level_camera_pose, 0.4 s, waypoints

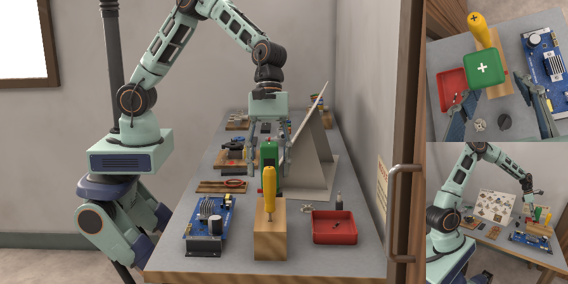R 113 400 1138, -6 91 -40, -99 -1 13, 68. Base. Camera 556, -1 28 96, 100 5 0
R528600534494591460401499513068 B500500500

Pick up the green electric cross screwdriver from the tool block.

R530609530493591460401499514068
